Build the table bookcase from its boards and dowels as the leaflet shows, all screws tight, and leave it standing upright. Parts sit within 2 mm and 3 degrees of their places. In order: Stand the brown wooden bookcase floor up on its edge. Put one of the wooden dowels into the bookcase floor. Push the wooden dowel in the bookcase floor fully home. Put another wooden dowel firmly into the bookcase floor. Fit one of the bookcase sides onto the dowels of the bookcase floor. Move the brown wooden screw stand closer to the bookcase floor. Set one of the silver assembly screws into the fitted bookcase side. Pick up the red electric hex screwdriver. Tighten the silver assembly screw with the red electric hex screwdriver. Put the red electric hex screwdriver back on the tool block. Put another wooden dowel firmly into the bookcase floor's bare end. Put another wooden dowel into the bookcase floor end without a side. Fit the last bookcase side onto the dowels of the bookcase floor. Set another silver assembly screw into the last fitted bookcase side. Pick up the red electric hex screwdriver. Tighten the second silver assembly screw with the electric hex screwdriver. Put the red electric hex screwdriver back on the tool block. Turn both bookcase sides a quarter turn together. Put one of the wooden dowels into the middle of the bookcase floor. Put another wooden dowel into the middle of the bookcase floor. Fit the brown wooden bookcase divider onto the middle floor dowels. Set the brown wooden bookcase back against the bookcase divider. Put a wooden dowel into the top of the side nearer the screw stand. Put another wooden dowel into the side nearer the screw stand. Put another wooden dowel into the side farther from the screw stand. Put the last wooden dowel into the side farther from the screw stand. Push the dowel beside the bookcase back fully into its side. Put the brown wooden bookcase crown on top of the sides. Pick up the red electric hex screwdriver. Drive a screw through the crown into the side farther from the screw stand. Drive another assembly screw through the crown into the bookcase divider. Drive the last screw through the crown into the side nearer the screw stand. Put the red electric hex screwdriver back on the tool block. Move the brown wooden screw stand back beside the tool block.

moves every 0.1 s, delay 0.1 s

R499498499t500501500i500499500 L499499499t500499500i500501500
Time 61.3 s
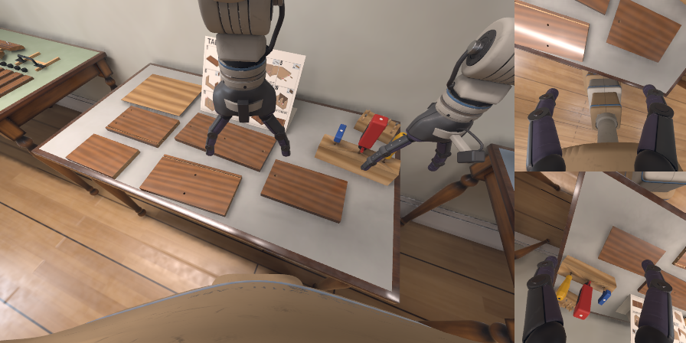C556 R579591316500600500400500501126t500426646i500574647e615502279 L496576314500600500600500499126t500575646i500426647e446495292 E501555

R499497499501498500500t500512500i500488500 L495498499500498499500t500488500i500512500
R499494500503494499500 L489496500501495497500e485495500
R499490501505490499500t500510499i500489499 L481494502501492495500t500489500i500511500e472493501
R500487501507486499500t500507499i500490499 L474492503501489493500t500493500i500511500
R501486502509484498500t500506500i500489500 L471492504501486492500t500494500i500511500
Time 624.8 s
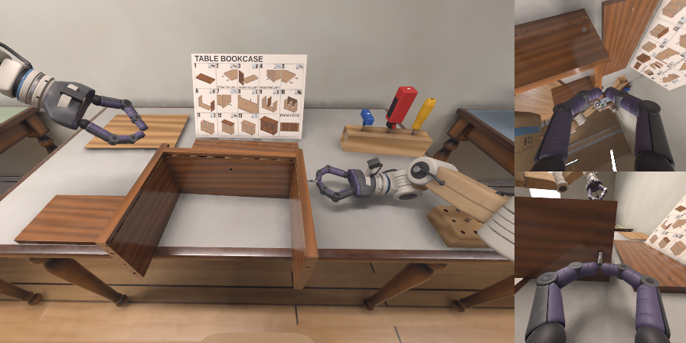C545 R540601344400498505505500600003t500489630i500509631e604570288 L436563345571567521504466594000t500511640i500500640e378532280 E500544

Lt500475484i500532472
Lt500481489i500525481
Lt500487493i500519487
R498498498 Lt500493496i500511493
R497498498 Lt500500499i500503499
R496498498 Lt500506502i500494503
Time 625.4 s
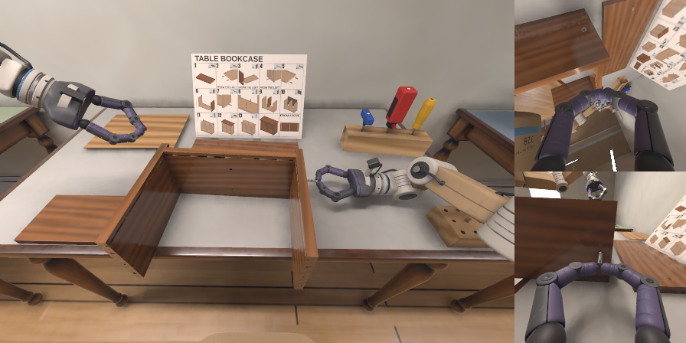C545 R539601344400498505505500600003t500489630i500509631e604570287 L436563345571567521504466594000t500512640i500500640e378532280 E500544

R495498498 Lt500509504i500489506
R494498499 Lt500506502i500492504
R495498499 Lt500486494i500518489
R495498499 Lt500468481i500539467
R495499498 Lt500466478i500542460
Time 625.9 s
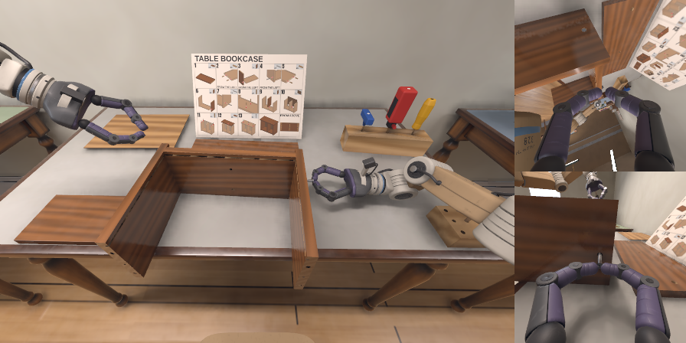C545 R537601344400498505505500600003t500489630i500509631e603571288 L436563345571567521504466594000t500511640i500500640e378532280 E500544

R495498498 Lt500475484i500532472
R496498498 Lt500481488i500526480
R496498498 Lt500487492i500519487
R497498498 Lt500493496i500512493
R498498498 Lt500499499i500503498
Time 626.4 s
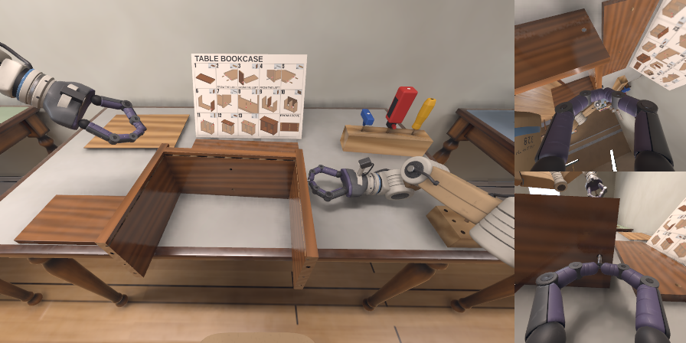C545 R535601344400499505505500600003t500489630i500509631e602572288 L436563345571567521504466594000t500511640i500500639e378532280 E500544

Lt500505502i500494504
Lt500509503i500488506
Lt500508503
Lt500494498i500508496
Lt500475488i500533477
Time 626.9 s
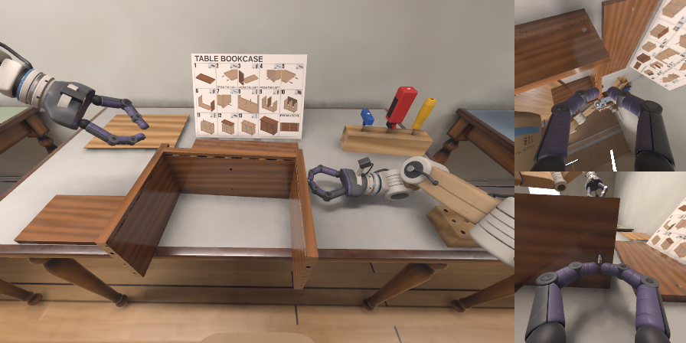C545 R534601344400498505505500600003t500489630i500509631e602572288 L436563345571567521504466594010t500518643i500492644e378532280 E500544

Lt500463476i500546457
R499498498 Lt500472481i500535466
Lt500478486i500529476
Lt500484490i500522483
Lt500490494i500515490
Lt500496498i500507496
Lt500502501i500499501
Lt500508503i500490505
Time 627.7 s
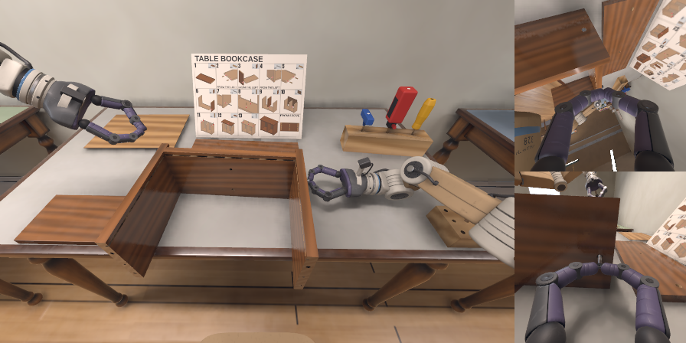C545 R534601344400498505505500600003t500489630i500509631e602572288 L436563345571567521504466594000t500512641i500499640e378532280 E500544

Lt500509503i500489506
Lt500502501i500497502
Lt500481492i500524485
Lt500466480i500542464
Lt500468479i500540462
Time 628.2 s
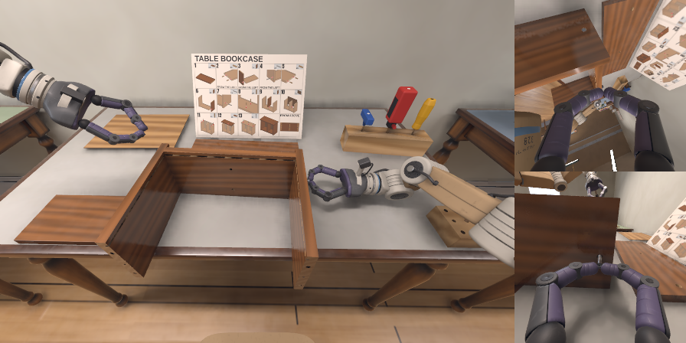C545 R534601344400498505505500600003t500489630i500509631e602572288 L436563345571567521504466594000t500510641i500500640e378532280 E500544

Lt500476485i500531474
Lt500482490i500525482
Lt500488494i500518489
Lt500494497i500510495
Lt500501500i500502500
Lt500507502i500493504
Lt500508503i500489505
Lt500503501i500495502
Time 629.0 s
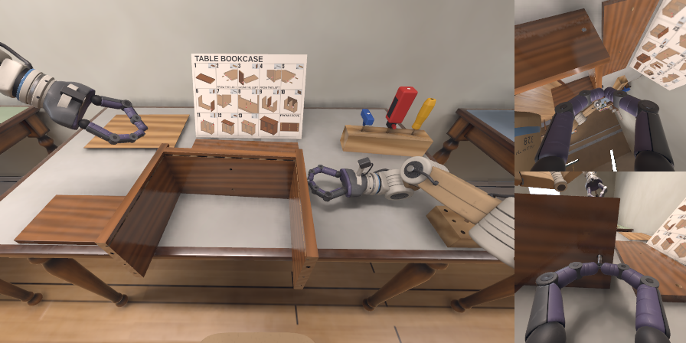C545 R534601344400498505505500600003t500489630i500509631e602572288 L436563345571567521504466594005t500516643i500495644e378532280 E500544

Lt500484492i500521486
Lt500468480i500541465
Lt500468479i500540462
Lt500475484i500532472
Lt500481489i500526480
Lt500487493i500519487
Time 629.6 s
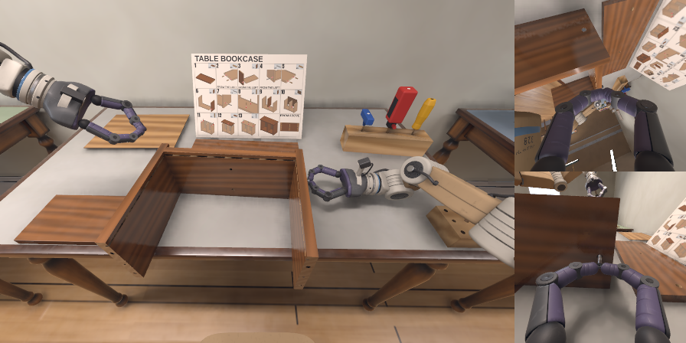C545 R534601344400498505505500600003t500489630i500509631e602572288 L436563345571567521504466594000t500511640i500500640e378532280 E500544

Lt500493496i500512493
Lt500500499i500503499
Lt500506502i500494503
Lt500509504i500489506
Lt500507503
Lt500492497i500510495
Lt500473485i500534474
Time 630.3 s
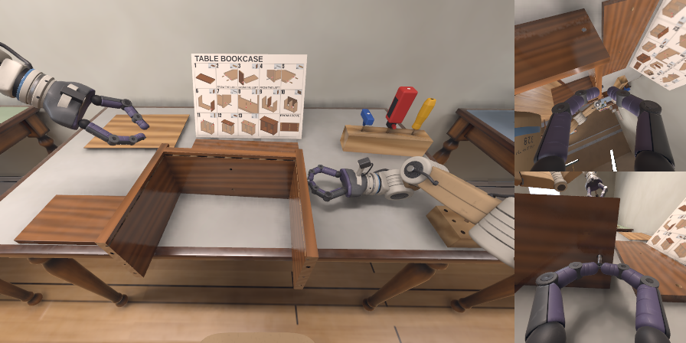C545 R534601344400498505505500600003t500489630i500509631e602572288 L436563345571567521504466594008t500517643i500493644e378532280 E500544

Lt500464476i500545457
Lt500472481i500535466
Lt500478487i500529476
Lt500484491i500523483
Lt500490495i500516490
Lt500496498i500508496
Lt500502501i500499501
Rt500503498i500493495 Lt500508503i500491505
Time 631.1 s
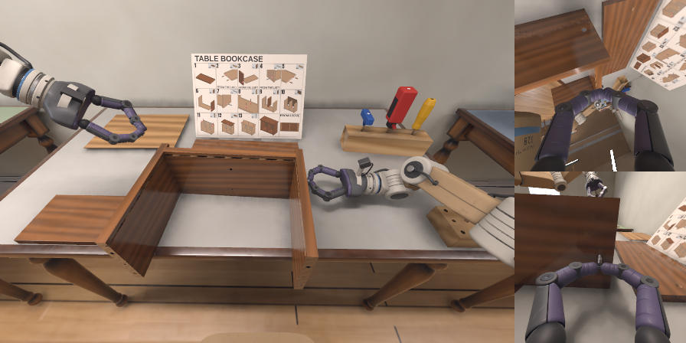C545 R534601344400498505505500600003t500489630i500509631e602572288 L436563345571567521504466594000t500512641i500499640e378532280 E500544

Rt500501500i500497499 Lt500509503i500489505
Rt500499500i500501500 Lt500499500i500501500
Rt500497500i500504500 Lt500479490i500527482
Rt500494500i500506500 Lt500465478i500543461
Rt500491500i500510500 Lt500471480i500537464
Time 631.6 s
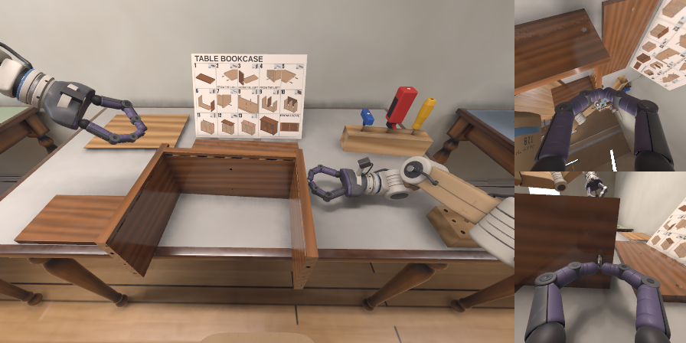C545 R534601344400498505505500600009t500486630i500511631e602572288 L436563345571567521504466594000t500510640i500500640e378532280 E500544

Rt500494500 Lt500477485i500531474
Ri500505500 Lt500483490i500524482
Lt500489494i500517489
Lt500495497i500509495
Lt500501500i500501500
Lt500507502i500492504
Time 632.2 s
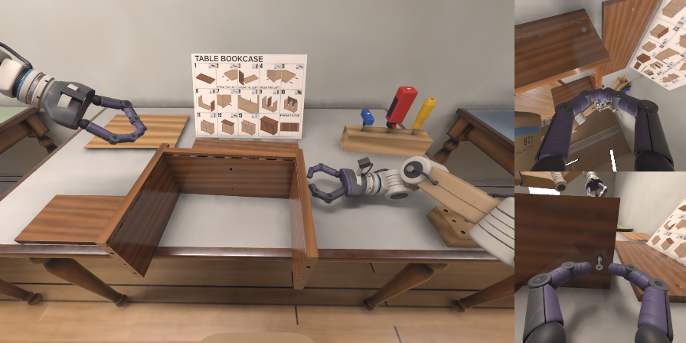C545 R534601344400498505505500600023t500480630i500519631e602572288 L436563345571567521504466594000t500512641i500500640e378532280 E500544

Lt500509504i500489506
R503498497 Lt500507503
R507497497 Lt500488495i500515491
R512497497 Lt500470483i500538470
R516495498 Lt500464476i500544457
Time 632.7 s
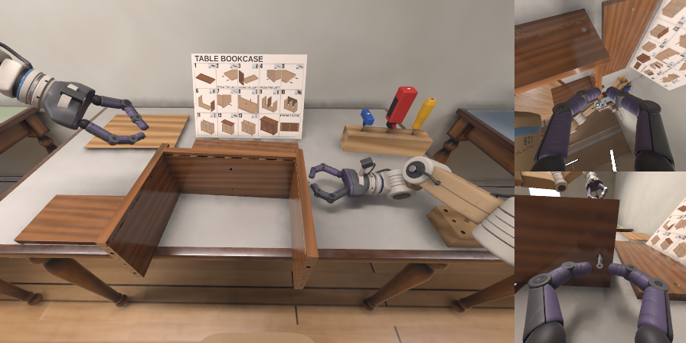C545 R537601344400499505505500600023t500480630i500519631e604571288 L436563345571567521504466594000t500511640i500500640e378532280 E500544

R518489497 Lt500474483i500534470
R517484497 Lt500480488i500527479
R514485497 Lt500486492i500521486
R509489497 Lt500492496i500513492
R504493498 Lt500498499i500505498
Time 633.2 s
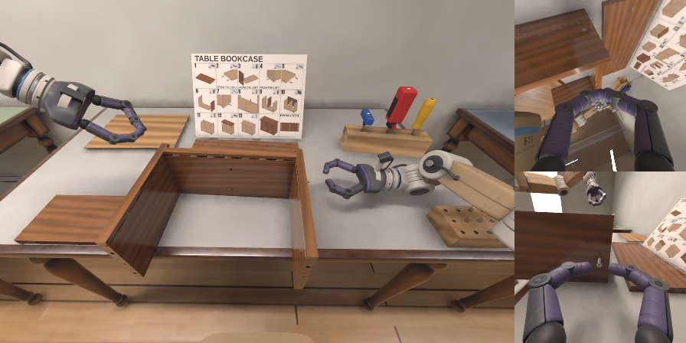C545 R545595344400499505505500600023t500480630i500519631e608567286 L436563345571567521504466594000t500511640i500500640e378532280 E500544

R501496498 Lt500504501i500497502
Lt500509503i500488506
Lt500508503i500489505
Lt500496499i500504498
Lt500476489i500531479
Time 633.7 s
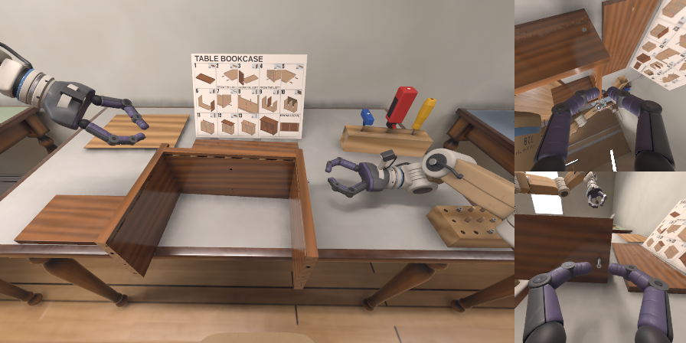C545 R545595344400498505505500600023t500480630i500519631e609567286 L436563345571567521504466594010t500518643i500492644e378532280 E500544

Lt500464477i500545459
Lt500471480i500536465
Rt500499502i500502502 Lt500478485i500530474
Rt500487511i500514511 Lt500484490i500523482
Rt500468517i500534517 Lt500490494i500517489
Rt500457514i500543514 Lt500496497i500509495
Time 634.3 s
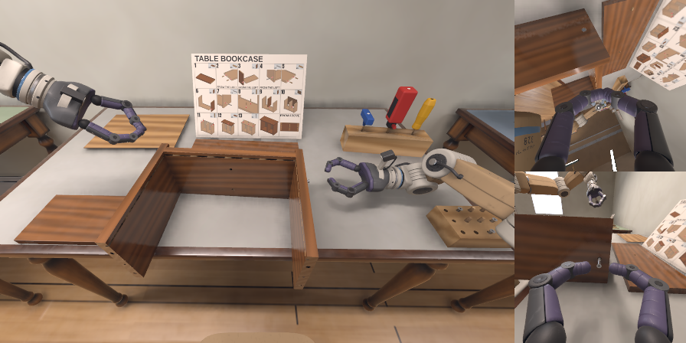C545 R545595344400498505505500600038t500473637i500526638e609567286 L436563345571567521504466594000t500510640i500500640e378532280 E500544

Rt500462505i500537506 Lt500502500i500500501
Rt500475499i500525499 Lt500507503i500491505
Lt500508504i500488506
Lt500505503i500492504
Lt500500502i500498502
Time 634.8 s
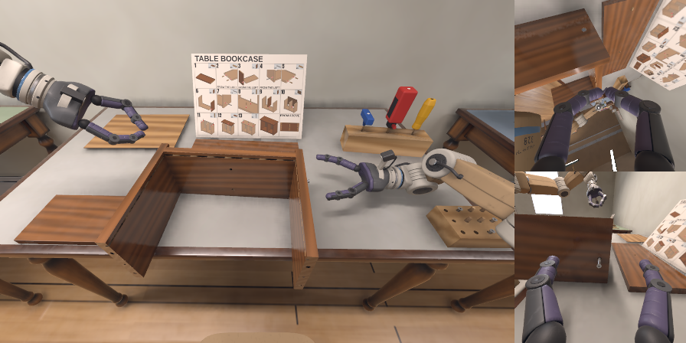C545 R545595344400498505505500600126t500426646i500573647e609567286 L436563345571567521504466594010t500519644i500492645e378532280 E500544

Lt500489497i500513494
Lt500474487i500534477
Lt500464476i500545458
Lt500472481i500536467
Lt500479486i500529476
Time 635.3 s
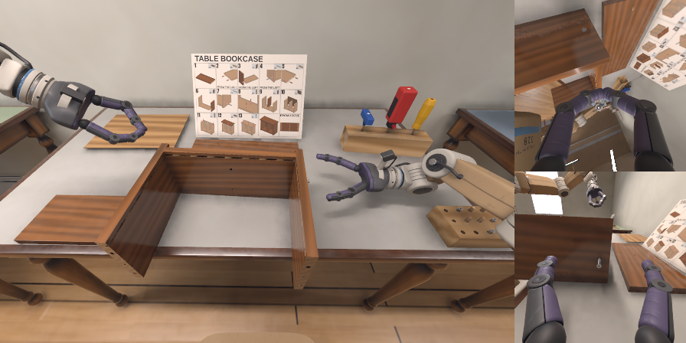C545 R545595344400498505505500600126t500425646i500573647e609567286 L436563345571567521504466594000t500511641i500500641e378532280 E500544

Lt500485491i500522484
Lt500491495i500515491
Lt500497498i500506496
Lt500503501i500497502
Lt500508503i500490505
hold
Lt500499500i500501500
Lt500479490i500527482
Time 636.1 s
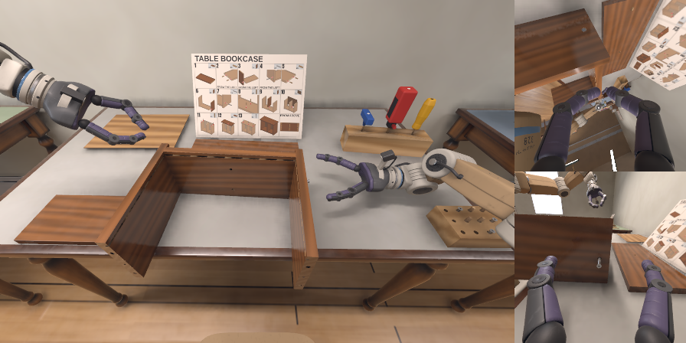C545 R545595344400498505505500600126t500425646i500573647e609567286 L436563345571567521504466594009t500518644i500492645e378532280 E500544

Lt500466479i500543462
Lt500470478i500538462
Lt500476483i500532471
Lt500482489i500526480
Lt500488493i500519487
Lt500494496i500511493
Lt500500499i500502499
Lt500506502i500493503
Lt500509503i500489505
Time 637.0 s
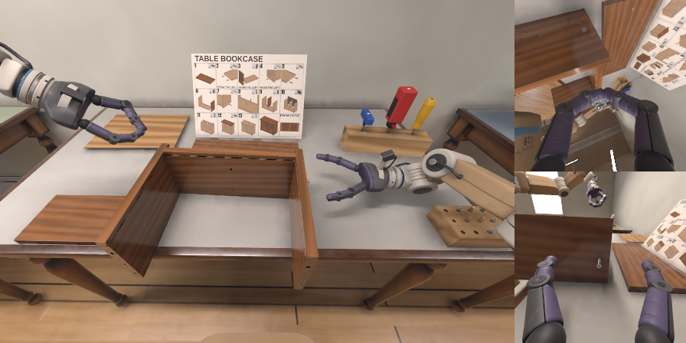C545 R545595344400498505505500600126t500425646i500573647e609567286 L436563345571567521504466594000t500512641i500499641e378532280 E500544

Lt500507503i500490505
Lt500491497i500512494
Lt500475488i500532478
Lt500478490i500529481
Lt500489495i500515491
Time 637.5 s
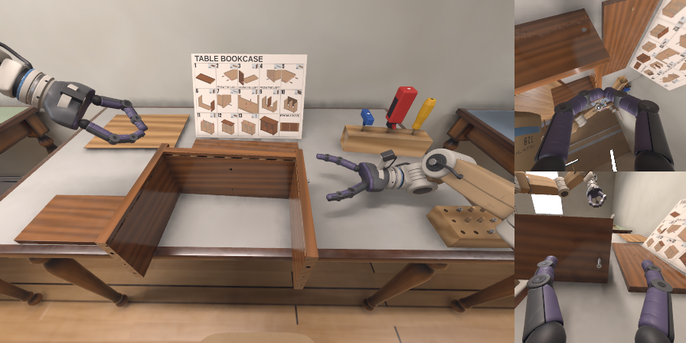C545 R545595344400498505505500600126t500425646i500573647e609567286 L436563345571567521504466594000t500511641i500500640e378532280 E500544

Lt500496499i500506498
Lt500503501i500497502
Lt500508503i500491505
hold
Lt500501501i500498501
Lt500492498i500509496
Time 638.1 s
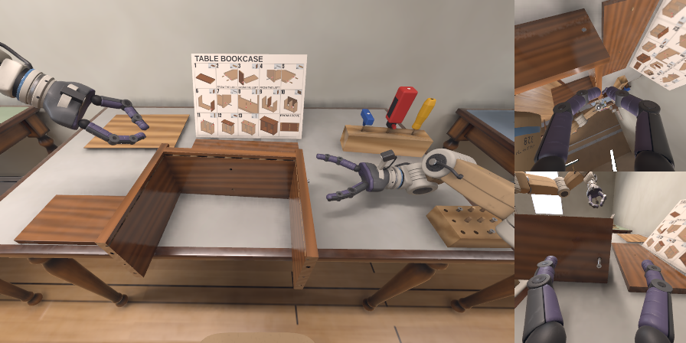C545 R545595344400498505505500600126t500425646i500573647e609567286 L436563345571567521504466594009t500518644i500492645e378532280 E500544

Lt500489497i500514494
R500497498 L500497498i500511495
R500494498e497495502 L500494498t500496499i500506497e503495502
R499489498e497490502 L501490498t500503502i500496502e503491502
R499486498e496486502 L501486498t500504502i500494503e503487502
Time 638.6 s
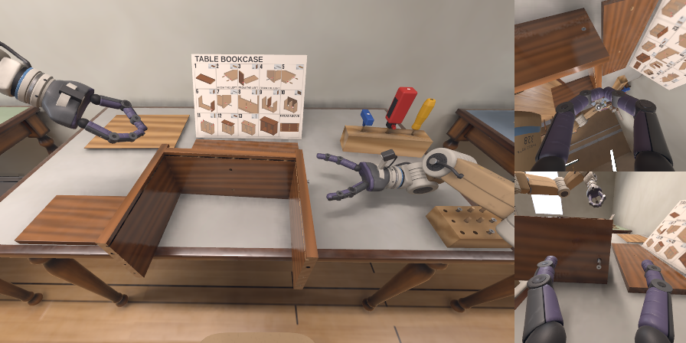C545 R545594344400498505505500600126t500425646i500573647e609566287 L436563345571567521504466594000t500512643i500498643e378532280 E500544

R500483497e496483502 L500484498i500495502e503483502
R500479498e496480502 L500481499t500499500i500501500e504480502
R499476498501500500500e497478501 L501476499t500493498i500509496e505477502
R499474498e498477501 L501473498t500491497i500512495e505475503
R500474497e497477501 L500474498e504476502
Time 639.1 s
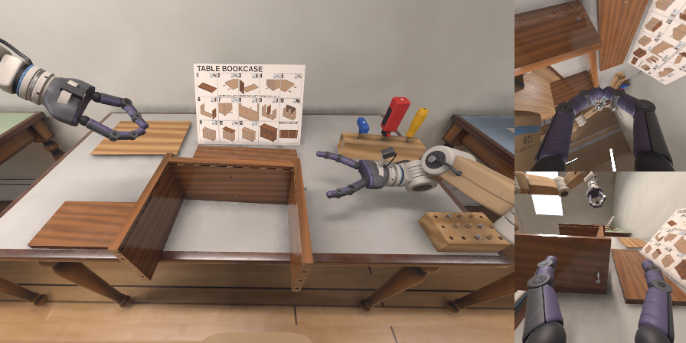C545 R545593345400498505505499600126t500425646i500573647e608566288 L436561347571567521504466594000t500511644i500498643e379531281 E500544

R500478497e496478502 L500479498t500501500i500501500e504479502
R499480498e496479502 L501481499t500503501i500496502e503480502
R499478498e496478501 L501479499e504479502
R500477498e496478501 L501478498e503478502
R500477498e496478502 L501478498t500497499i500503498e503478502
